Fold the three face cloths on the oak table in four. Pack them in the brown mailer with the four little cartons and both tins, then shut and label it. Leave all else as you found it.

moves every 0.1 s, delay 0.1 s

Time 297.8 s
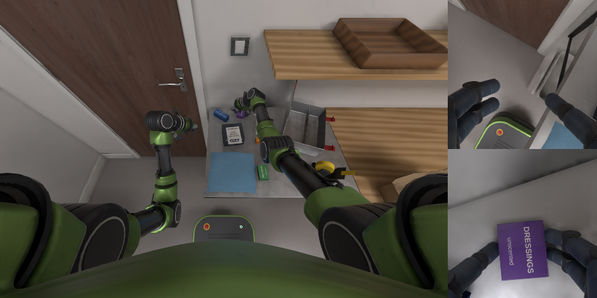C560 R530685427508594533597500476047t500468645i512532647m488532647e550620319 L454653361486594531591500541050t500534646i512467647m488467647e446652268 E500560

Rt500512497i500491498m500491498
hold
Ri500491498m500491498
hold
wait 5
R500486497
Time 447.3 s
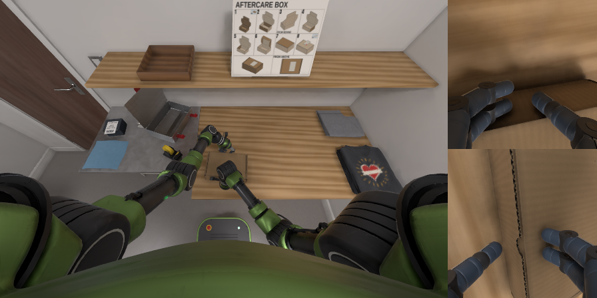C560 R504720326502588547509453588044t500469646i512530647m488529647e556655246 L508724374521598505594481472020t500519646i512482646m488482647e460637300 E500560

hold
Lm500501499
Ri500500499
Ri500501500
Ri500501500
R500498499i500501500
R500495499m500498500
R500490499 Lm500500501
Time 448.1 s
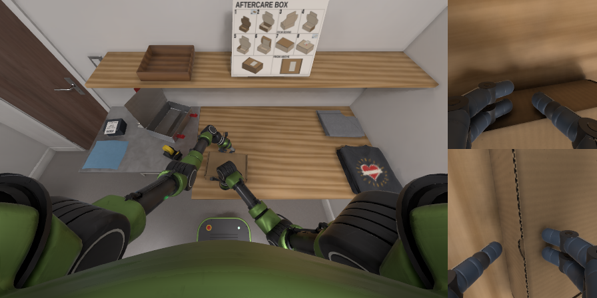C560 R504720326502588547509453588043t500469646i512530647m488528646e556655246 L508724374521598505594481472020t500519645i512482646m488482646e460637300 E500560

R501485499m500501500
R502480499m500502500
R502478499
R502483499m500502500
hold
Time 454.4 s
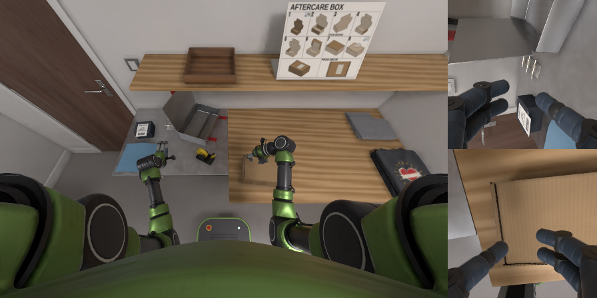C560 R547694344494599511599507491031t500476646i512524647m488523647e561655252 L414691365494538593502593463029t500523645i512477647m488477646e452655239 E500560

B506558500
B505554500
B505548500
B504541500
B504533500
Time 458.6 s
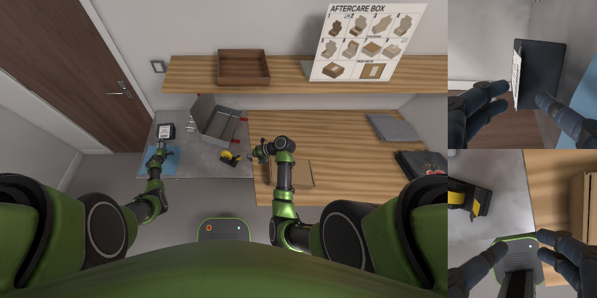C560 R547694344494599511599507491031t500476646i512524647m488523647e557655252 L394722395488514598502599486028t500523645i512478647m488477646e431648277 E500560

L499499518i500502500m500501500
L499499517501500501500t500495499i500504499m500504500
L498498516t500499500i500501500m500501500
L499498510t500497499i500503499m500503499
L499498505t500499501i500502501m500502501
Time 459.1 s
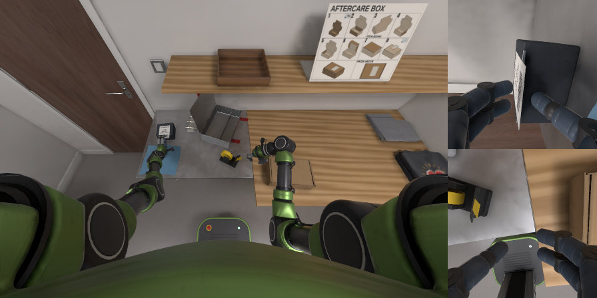C560 R547694344494599511599507491031t500476646i512524647m488523647e557655251 L393722402488512598501599488021t500519645i512481646m488481646e428644286 E500560

Lt500499500i500501500m500501500
Lt500495498i500504499m500504499
Lt500496500i500505500m500504500
Lt500497501
L501499499i500503501m500503501
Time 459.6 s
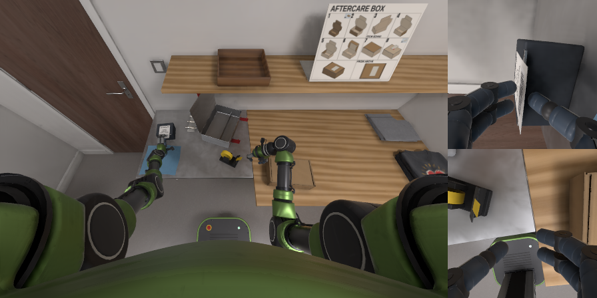C560 R547694344494599511599507491031t500476646i512524647m488523647e557655252 L393722402488512598501599488012t500515644i512486646m488485646e427643288 E500560

Lt500497501i500504501m500504501
Lt500495500i500505500m500504500
Lt500495500i500505500m500505500
Lt500495500i500506500m500506500
Lt500495500i500505500m500505500
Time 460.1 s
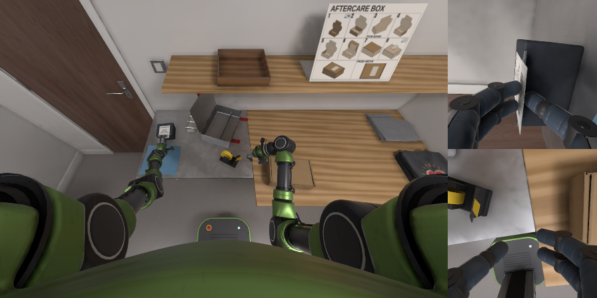C560 R547694344494599511599507491031t500476646i512524647m488523647e557655252 L393722403488512598501599488001t500509646i512492647m488491647e427643288 E500560

Li500500499m500505500
Lt500497498i500504498m500502498
Lt500493496i500507496m500505497
Lt500490495i500510496m500508496
Lt500490495
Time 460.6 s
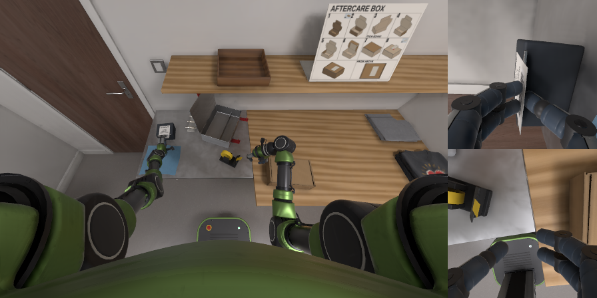C560 R547694344494599511599507491031t500476646i512524647m488523647e557655252 L393722403488512598501599488000t500507645i512492647m488492646e427643288 E500560

hold
hold
L501498497
L501496495
L502494492
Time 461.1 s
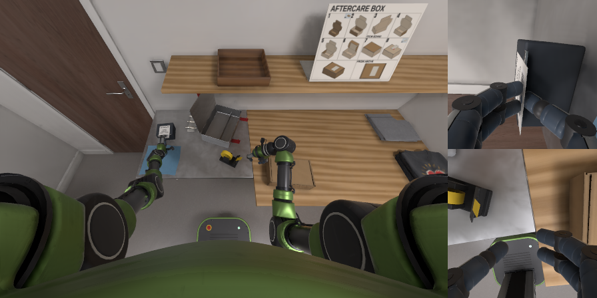C560 R547694344494599511599507491031t500476646i512524647m488523647e557655251 L393721402488512598501599488000t500507645i512493647m488493646e428643287 E500560

L502492490
L502490487
L501487487
L502486487
L502487488
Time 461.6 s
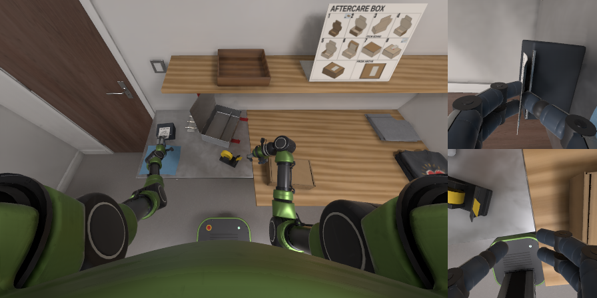C560 R547694344494599511599507491031t500476646i512524647m488523647e557655252 L394718399488513598501599487000t500506644i512493647m488493646e430647280 E500560

L501490492
hold
hold
hold
L501499499
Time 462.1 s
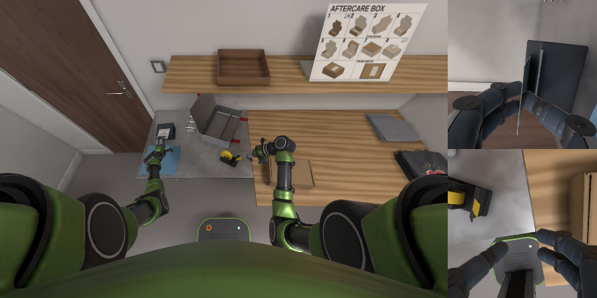C560 R547694344494599511599507491031t500476646i512524647m488523647e557655252 L394715396488513598501599488000t500506644i512493647m488493646e433650274 E500560

hold
hold
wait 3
L501490493499500499500
L502480486498500499500t500493497i500509496m500508496
L503470478496500499500
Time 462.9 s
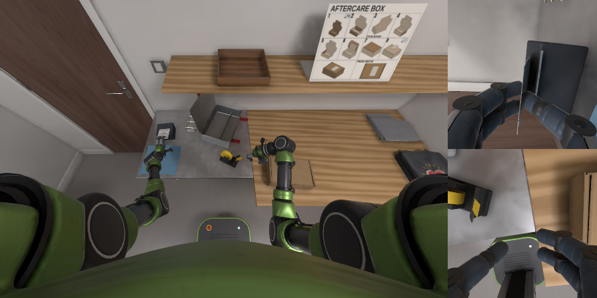C560 R547694344494599511599507491031t500476646i512524647m488523647e557655252 L394715396488513598502599487000t500506644i512493647m488493646e433650273 E500560

L505464472495500500500
L508462468494500500500
L510464466494501500500
L515466465493501499500
L519468465493502499500
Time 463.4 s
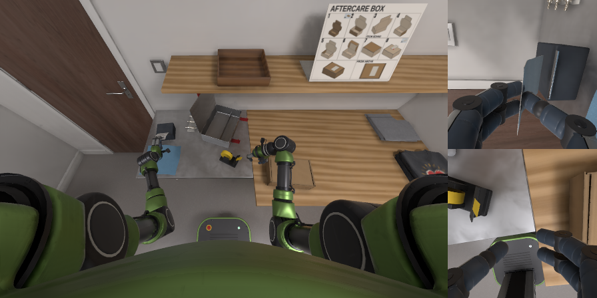C560 R547694344494599511599507491031t500476646i512524647m488523647e557655252 L397701384488521597502598479000t500506644i512494647m488493646e440654258 E500560

L525470464493502499500
L529473464493503499500
L532478466493503499500
L533482469493503499500
L534486471494502500500
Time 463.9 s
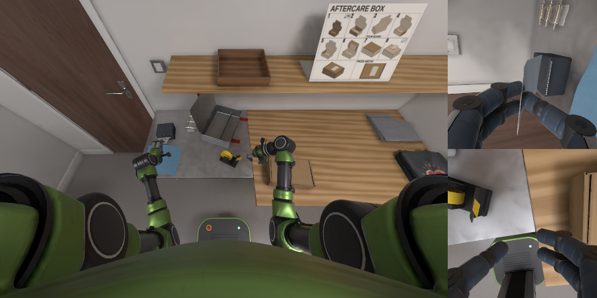C560 R547694344494599511599507491031t500476646i512524647m488523647e557655252 L409688367492533594503594467000t500506644i512494647m488493646e448655241 E500560

L536488473494502500500
L539489474495503500500
L542490475495503499500
L545492476495503499500
L546494478494502499500
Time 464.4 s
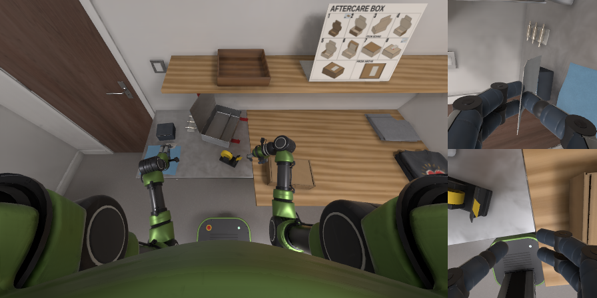C560 R547694344494599511599507491031t500476646i512524647m488523647e557655252 L423683357494541591502591459000t500506644i512494647m488493646e450653231 E500560

L541496482495502500500
L532497487496502500500
L519498492
hold
hold
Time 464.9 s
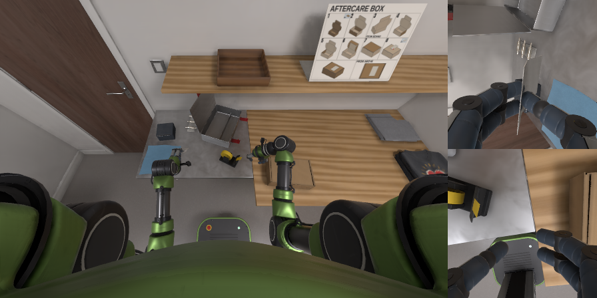C560 R547694344494599511599507491031t500476646i512524647m488523647e557655252 L439682350497547588501588453000t500506644i512494647m488493646e447652224 E500560

hold
hold
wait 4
B500498500
B499492500
B498483500
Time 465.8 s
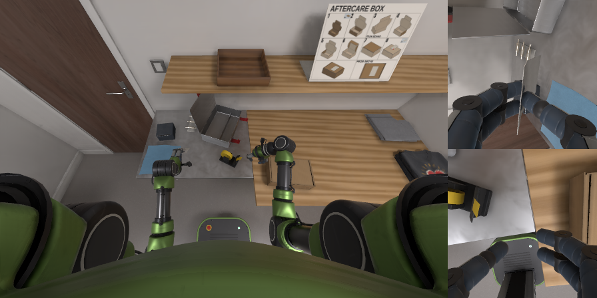C560 R547694344494599511599507491031t500476646i512524647m488523647e557655252 L440682350497547588501588453000t500506644i512494647m488493646e448652223 E500560

B497473500
B497465500
B496457500
B495450500
B495445501
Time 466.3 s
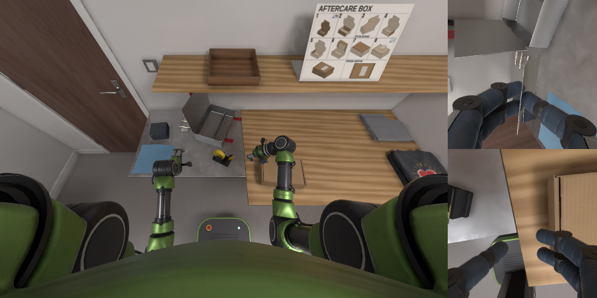C560 R548694344494599511599507491031t500476646i512524647m488523647e558655252 L441682350497547588501588453000t500506644i512494647m488493646e448652223 E500560

L500499499 B495441501
B494437500
B494435500
B494434500
B494435500
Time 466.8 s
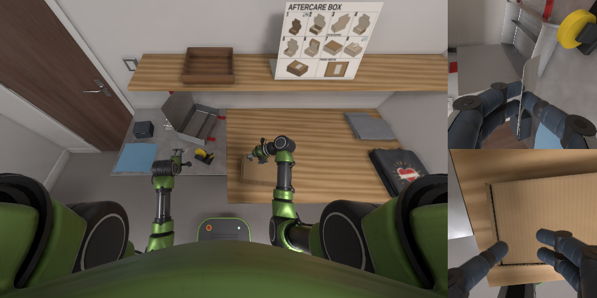C560 R547694344494599511599507491031t500476646i512524647m488523647e561655252 L440682350497547588501588453000t500506644i512494647m488493646e451652223 E500560

B494436500
B494439501
B494444501
B495450500
B496456500
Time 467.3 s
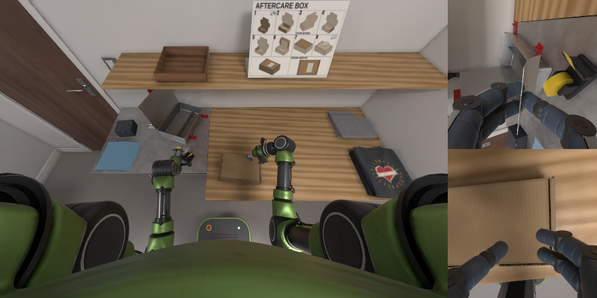C560 R547694344494599511599507491031t500476646i512524647m488523647e556655252 L439682350497547588501588453000t500506644i512494647m488493646e446652224 E500560

B497463500
B497471500
B498479500
B499489500
hold
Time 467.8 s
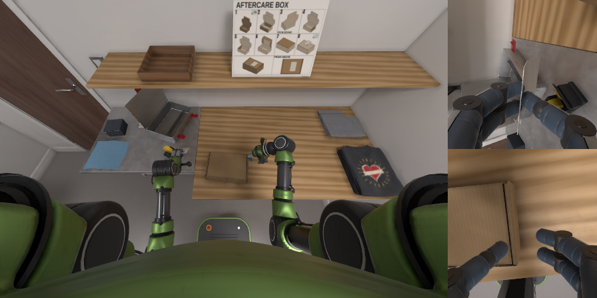C560 R546694344494599511599507491031t500476646i512524647m488523647e556655252 L439682350497547588501588453000t500506644i512494647m488493646e446652224 E500560

hold
R496500501 L508501497 B500500500
R497501502499500499500 L522500495500501500500
R497503504 L537501493500502500500
R496504505498500499500i500499500 L545502492500503500500
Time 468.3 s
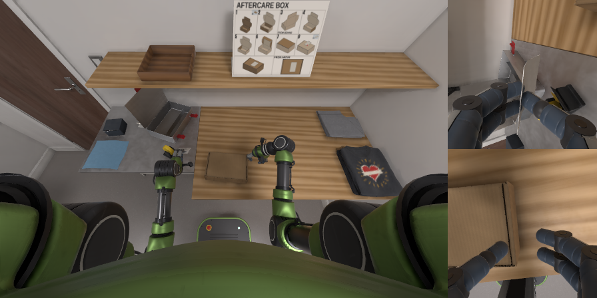C560 R547694345495599510599506491031t500476646i512524647m488523647e558655253 L445682349498547588501588453000t500506644i512494647m488493646e446652222 E500560

R494505506498500499500 L549504491499503500500i500510495
R493504507498500499500 L549506491499503500500
R492504507498500499500 L548507492499503499500
R492504507498500499500 L548508494500504499500
R492504506498500499500 L549508495500504499500
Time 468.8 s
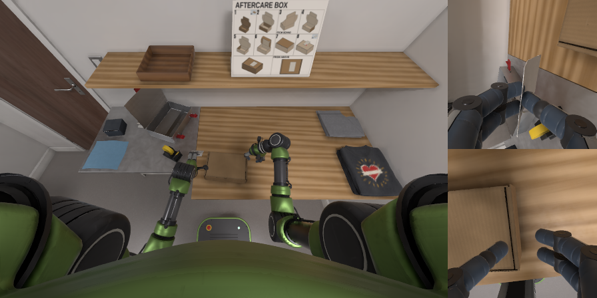C560 R544696348496600507599505491030t500476646i512523647m488523647e557654257 L463684346500548588499588452000t500506644i512494646m488493646e439652223 E500560

R493504506498500499500 L550509495499504500500
R493504506498500499500 L549510496499503500500
R493504506498500499500 L549511497499503500500
R493504507498500499500 L548514497499504499500
R493505506498501499500t500501500m500499500 L548515497499504499500
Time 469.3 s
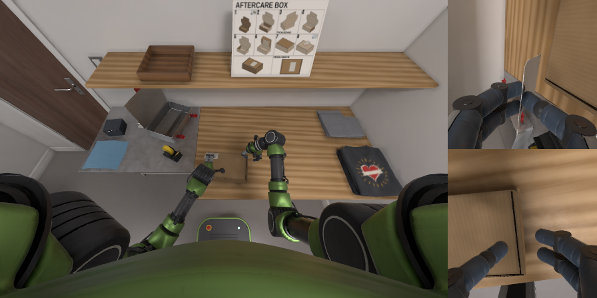C560 R541698351498600504600503491030t500476646i512523647m488523647e557654261 L485689345504549587497587451000t500506644i512494646m488493646e436653232 E500560

R493504506498501498500 L547517497499504500500
R493504506 L545517498499504500500
R494503505498500499500 L539515498
R495503504 L530512498499503499500t500494498i500509496m500508496
L518507498
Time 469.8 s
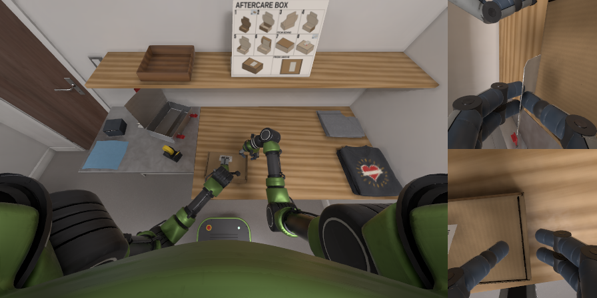C560 R538701354500600500599500490029t500477646i512523647m488523647e556653266 L506696344509550586495587450000t500506644i512494646m488493646e442655243 E500560

hold
hold
hold
hold
hold
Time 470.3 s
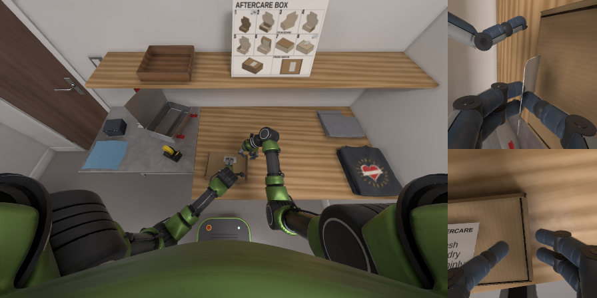C560 R537701354500600500599500490029t500477646i512523647m488523647e556653266 L509698344510550586495586450000t500507645i512494646m488494646e443655244 E500560

hold
L501504500
L502508500
L502511500
L501511498
L500512494499500500500
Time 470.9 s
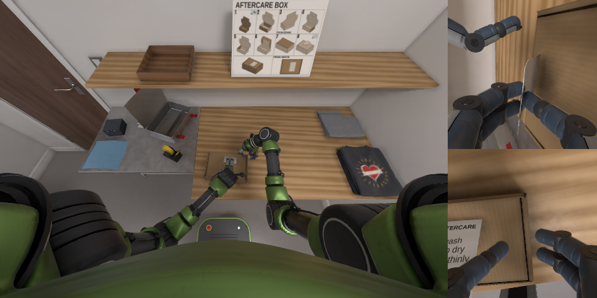C560 R537701354500600500599500490029t500477646i512523647m488523647e556653266 L510701344510550586495586450000t500507645i512494646m488494646e444655244 E500560

L499514489498500501500
L498517486497500501500
L498518486496500501500
L498519488495500500500
L499517490494500500500
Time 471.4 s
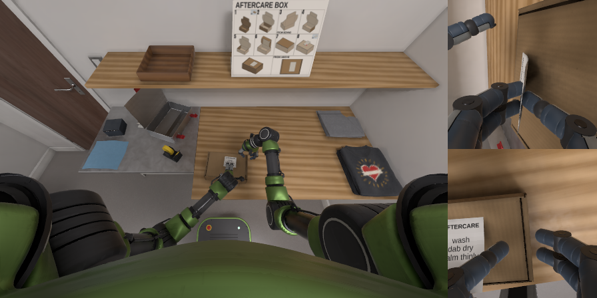C560 R537701354500600500599500490029t500477646i512523647m488523647e556653266 L510709339510554583494584446000t500507645i512494646m488494646e443655243 E500560

L499515492494500500500
L499512494494500501500
L499507496
L500503498
hold
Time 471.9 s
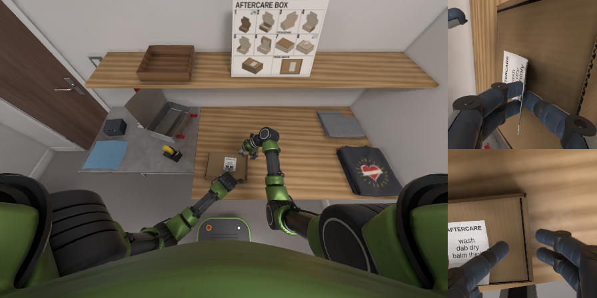C560 R537701354500600500599500490029t500477646i512523647m488523647e556653266 L509713337509560579493580440000t500507645i512494646m488494646e443655244 E500560

hold
hold
R491501500
R481503501
R470507502
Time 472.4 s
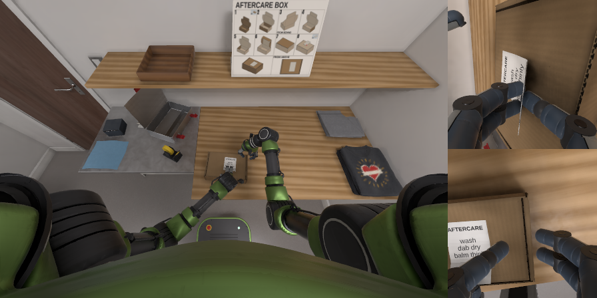C560 R535702355500600500599500490029t500477646i512523647m488523647e555653267 L509714337509560579493580440000t500507645i512494646m488494646e443655244 E500560

R464511502
R462516502
R464518503
R466521503 Lt500492497
R469522502
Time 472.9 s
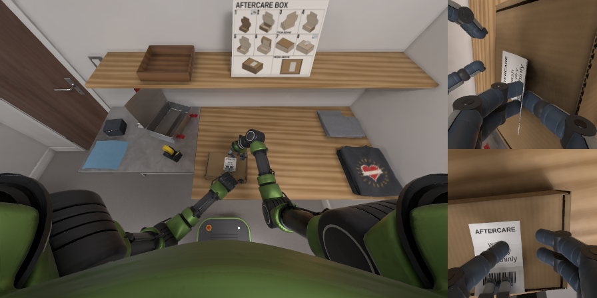C560 R521708356500600500599500490029t500477646i512523647m488522647e553652269 L509714337509560579493580440000t500507645i512494646m488494646e444655244 E500560

R476521501
R483518500
R490514500
R496510499
R499506499
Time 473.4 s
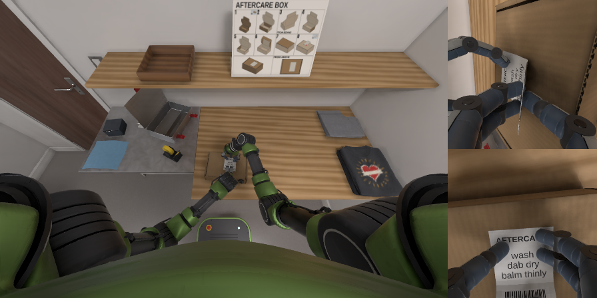C560 R512716357500600500599500490029t500477646i512523647m488522647e550651271 L509714337509560579493580440000t500507645i512494646m488493646e444655244 E500560

Rt500499500
hold
Rt500498500
hold
hold
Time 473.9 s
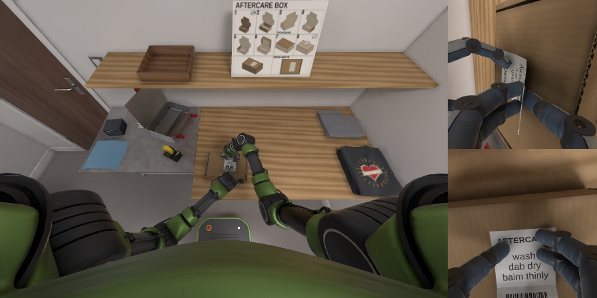C560 R512716357500600500599500490028t500477645i512522646m488522646e550651272 L509714337509560579493580440000t500507645i512494646m488493646e444655244 E500560

L500499499t500495498i500505498m500505498
L500498499t500499500i500501500m500501500
Rt500498501 L500497499t500501500i500499500m500499500
Rm500501500 L500497498t500503500i500497500m500497500
L499497494t500504500i500496500m500496500
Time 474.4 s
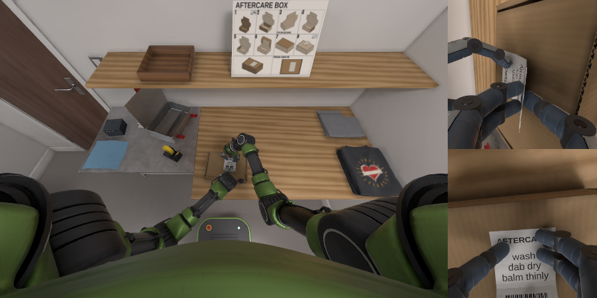C560 R512716357500600500599500490028t500477645i512522646m488522646e550651272 L509713337509560579493580440000t500508645i512493647m488492646e443655244 E500560

Rt500497501 L499498487t500507500i500494500m500494500
L498498479t500506500m500496500
L497498471501500500500t500505499m500497500
L496500465503500499500i500498500
Rm500500501 L496501465505500499500
